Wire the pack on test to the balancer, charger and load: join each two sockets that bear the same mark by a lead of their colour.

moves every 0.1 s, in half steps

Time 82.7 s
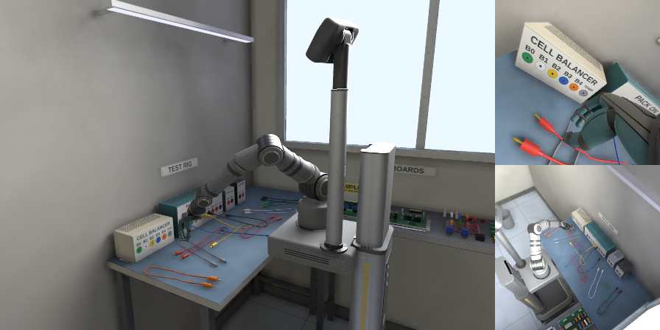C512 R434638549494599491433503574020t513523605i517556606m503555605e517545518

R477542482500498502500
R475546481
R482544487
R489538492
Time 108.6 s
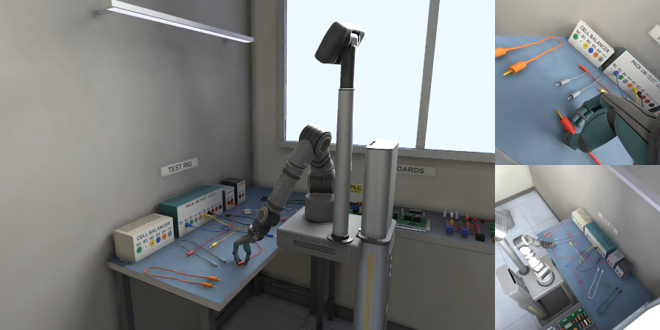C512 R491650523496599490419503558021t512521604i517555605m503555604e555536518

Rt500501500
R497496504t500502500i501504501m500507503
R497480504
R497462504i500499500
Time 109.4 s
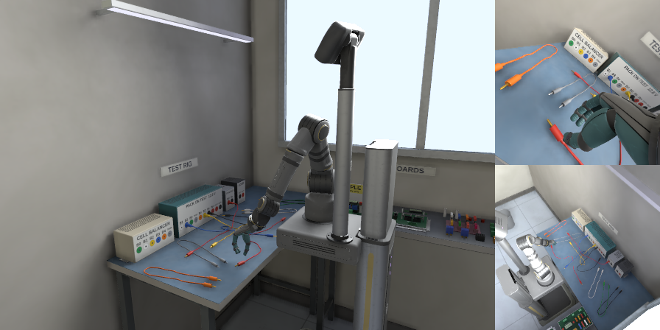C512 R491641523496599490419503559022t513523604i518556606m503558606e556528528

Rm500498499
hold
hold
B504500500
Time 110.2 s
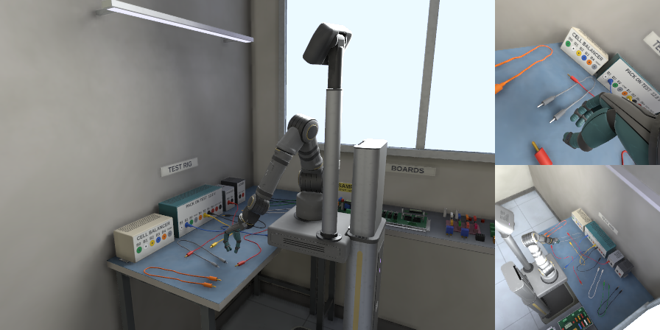C512 R481641529496599490419503559020t513523604i518555606m503556605e548528532

hold
hold
hold
hold
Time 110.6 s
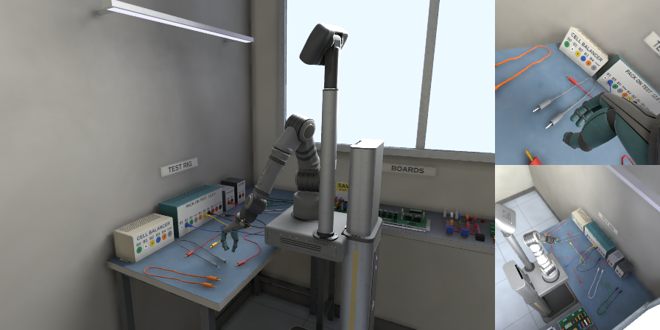C512 R480641529496599490419503559020t513523604i518555606m503556605e545528534

hold
hold
hold
R490488500497492495500
R480478498495484491500
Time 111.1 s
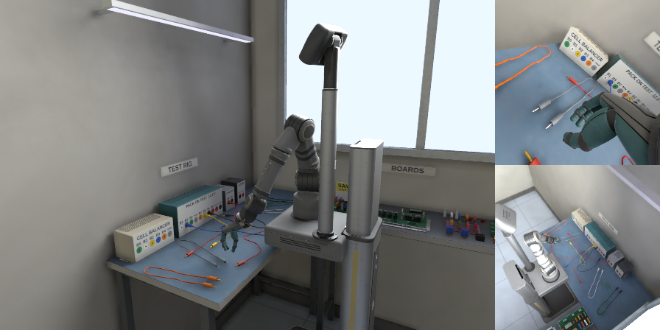C512 R480640530497599490419503558020t513523604i518555606m503556605e545528535

R470470499491470484500
R467470500489458480500
R465470502488450478500
R467474504489446480500
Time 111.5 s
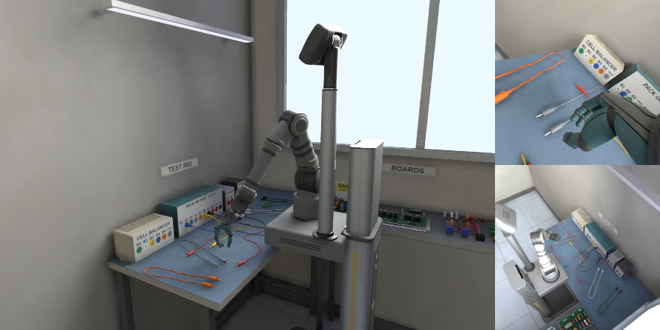C512 R475636529511598485409516539020t513523604i518555606m503556605e540524546

R469478505493444482500
R470482507497442485500
R474486508498440489500
R476488508499440496500
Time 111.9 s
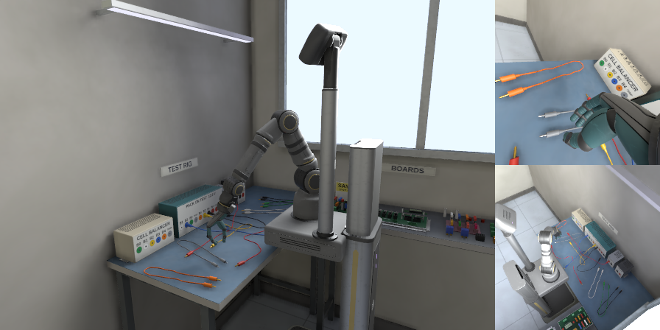C512 R470632529524596488404525510020t513523604i518555606m503556605e534524558

R480492509499440504500
R484496511498442510500
R490502512496442513500
R494508513493444517500
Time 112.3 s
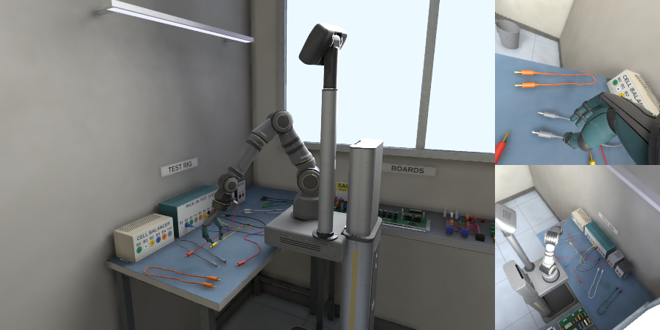C512 R467631531524597497407522471020t513523604i518555606m503556605e530526567

R498514514490446521500
R500518514488450522500
R503522515488460520500
R506522513489470514500
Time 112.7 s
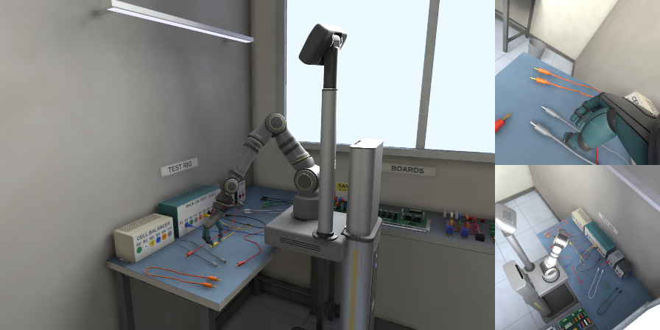C512 R466634533513599496418508443020t513523604i518555606m503556605e526530582

R508520510492480509500
R507516505495488505500
hold
hold
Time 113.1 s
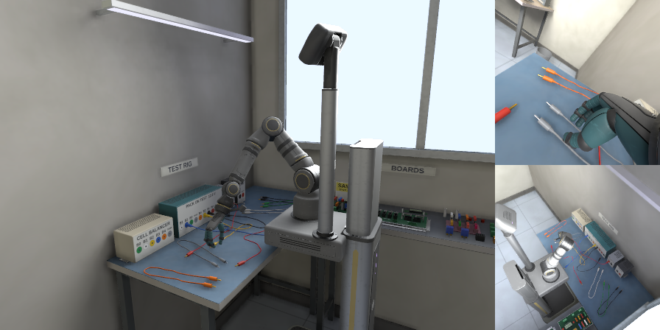C512 R467638534509599494424503436020t513523604i518555606m503556605e525535590

hold
hold
R507514495
R515528486
R522544478
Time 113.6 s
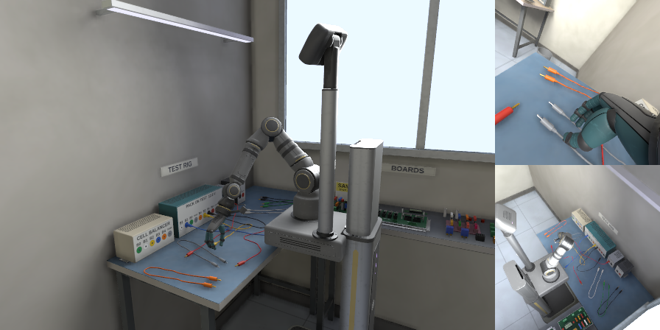C512 R468640533509599494424503436020t513523604i518555606m503556605e523535589

R523550476500502500500
R517546483
R510540490
R504532499
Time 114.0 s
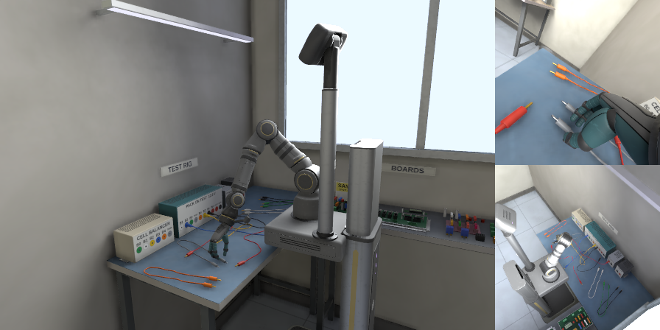C512 R471647529509599494423503436020t513523604i518555606m503556605e518537583

R502528500
R500518502
hold
Rt500501500m500501502
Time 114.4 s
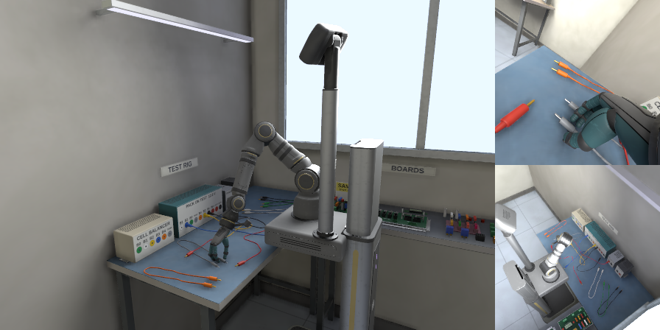C512 R471650529508599493423502436019t513523604i518554605m504554604e516539583

Ri499501500m500502502
hold
Rt500503500i500498500m500500502
Rt500505500i500496500m500497501
hold
Rt500507500i500495500m500497501
Rt500508499i500495500
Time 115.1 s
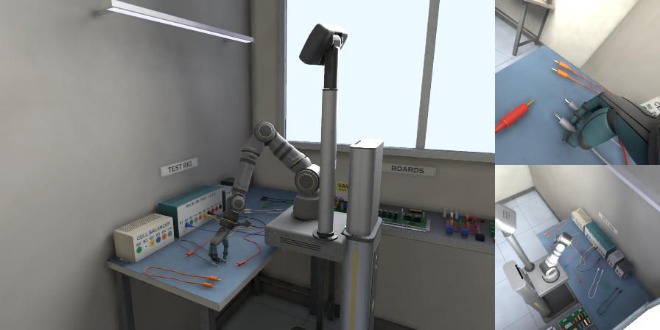C512 R471650529507600494423502436017t513523605i518551605m504553604e516539582

Rt500508499i500495500m500496501
Rt500510499i500494500
Ri500494500
Rt500503499i500499500m500496501
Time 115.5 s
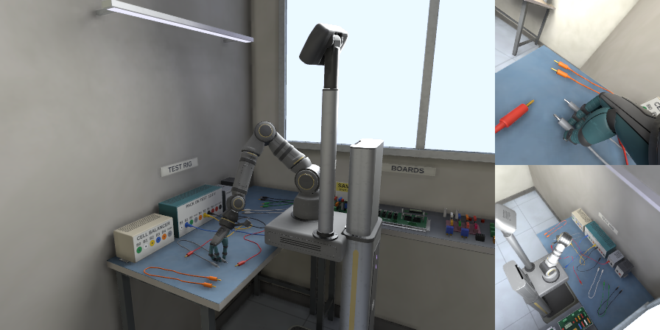C512 R471650529507600494423502436011t513526606i518546606m504552605e516538582

Ri500500499m500495500
Ri500500498
Ri500501499m500496500
Rm500496501
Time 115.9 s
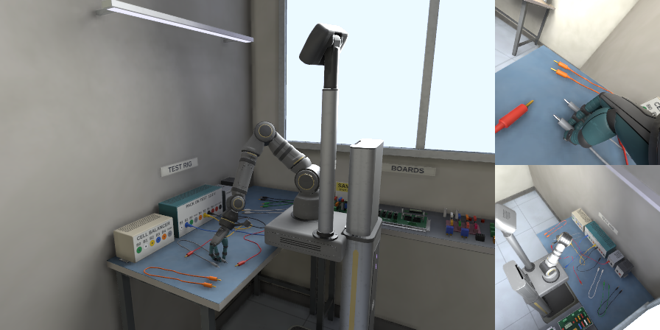C512 R471650529507600494423502436009t513526605i518547606m504548605e516539582

Rm500496500
Rm500496501
Rm500496501
Rt500505499i500497499m500501500
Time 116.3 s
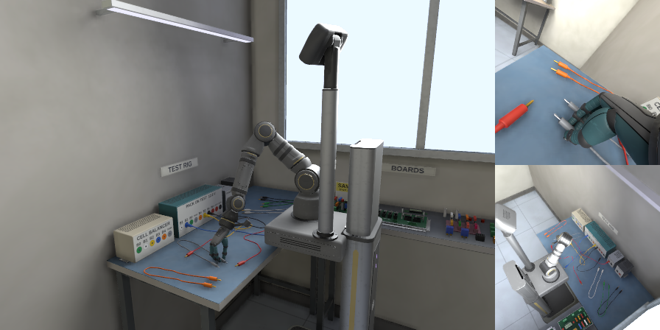C512 R471650529507600494423502436008t513526605i518548606m504546605e516539582

Rt501510497i499494498m500500499
Rt501515495i499491497m500498499
Rt501516495i499490496
R503508505
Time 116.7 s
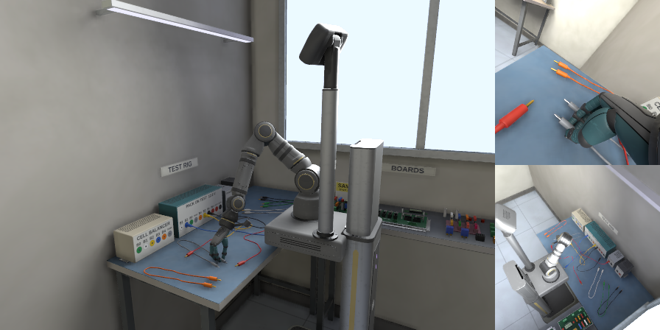C512 R471650529507600493423501436005t513529604i518547606m504546604e516539583

R497490504m500497499
R489464502501504496500
R474430508503520494500
R465404516506536491500
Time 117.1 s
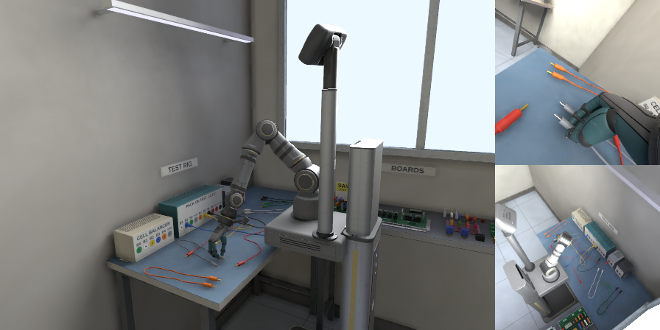C512 R469645529509599494421503439005t513530604i518547606m504547605e519536582

R461404528506550487500
R462416534507556485500
R464432540505560485500
R468442545502560486500
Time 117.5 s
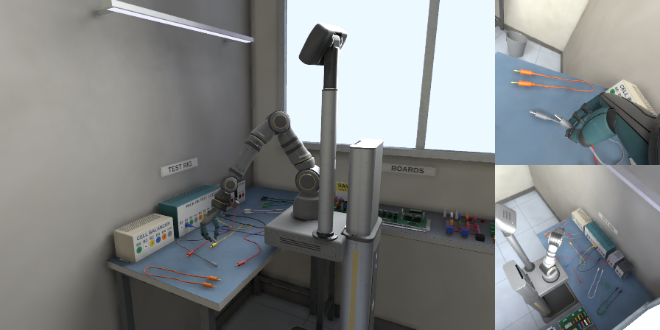C512 R463630534516599494406513467005t512530604i518547606m504547605e530526571

R469452549500560488500
R471460552500560488500
R474468554500560488500
R476472555500560488500
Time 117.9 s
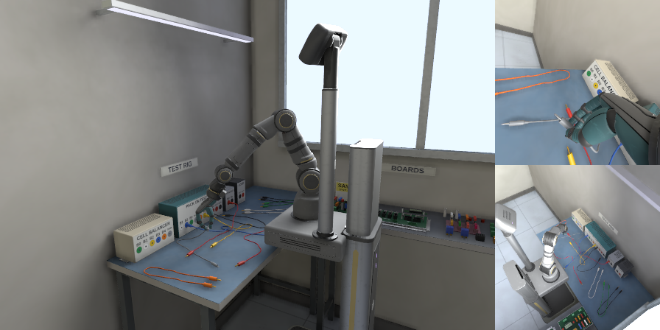C512 R458622542520597487402521503005t512530604i518547606m504547605e534523565

R478476557498560489500
R480480557497560491500
R480484557497562493500
R482486558499562496500
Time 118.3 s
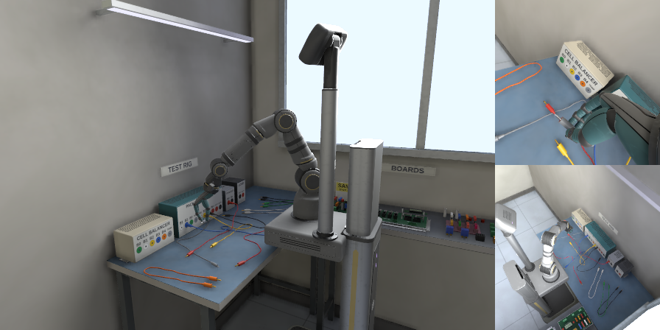C512 R454619552519596478411526538005t512530604i518547606m504547605e534524563

R482490558498562498500
R484492558498560500500
R486496558498560502500
R488498559500560502500
